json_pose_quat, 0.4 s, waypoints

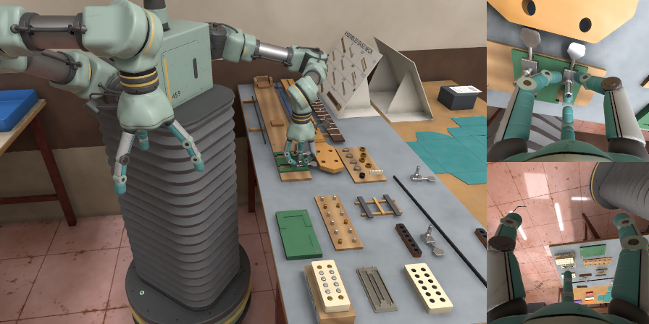R 376 -396 338, 0 0 -100, 0 100 0, 142, tips 0 -82 147, 71 41 147, -71 41 147. L 409 184 39, 2 3 -100, 99 -13 2, 24, tips 0 19 146, 17 -10 146, -18 -11 147. Base. Camera 831 -778 709, -47 69 -55, 84 55 -2
{"right": {"position": [0.376, -0.396, 0.338], "rotation": [0.000, -0.001, -1.000, -0.001], "gripper": 0.142, "thumb": [0.000, -0.082, 0.147], "index": [0.071, 0.041, 0.147], "middle": [-0.071, 0.041, 0.147]}, "left": {"position": [0.409, 0.184, 0.039], "rotation": [0.005, -0.750, -0.661, -0.018], "gripper": 0.024, "thumb": [0.000, 0.019, 0.146], "index": [0.017, -0.010, 0.146], "middle": [-0.018, -0.011, 0.147]}, "base": [0.000, 0.000, 0.000]}

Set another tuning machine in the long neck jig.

{"right": {"rotation": [0.000, -0.001, -1.000, 0.000]}, "left": {"position": [0.410, 0.190, 0.073], "rotation": [0.005, -0.747, -0.665, -0.018], "index": [0.017, -0.009, 0.146], "middle": [-0.017, -0.011, 0.146]}}
